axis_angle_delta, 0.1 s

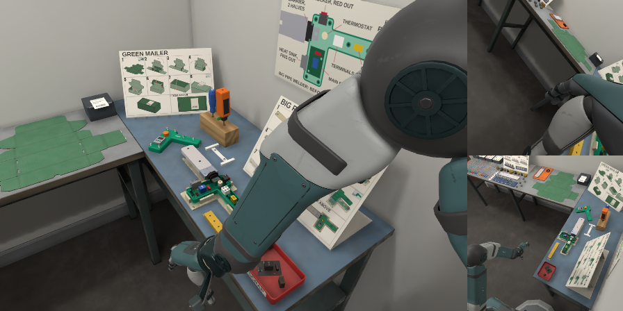R 185 -491 923, 0 0 -100, 22 -98 0, 96, tips 16 -12 123, 21 105 124, 4 106 126. Base. Camera 319 -165 1520, -47 -64 -61, -81 58 1

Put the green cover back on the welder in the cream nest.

rotation: -0.20 0.79 -0.58 0.2; thumb: 0.0 0.0 0.0; index: 0.0 0.0 0.0; middle: 0.0 0.0 0.0
base: 0.2 0.0 -0.3
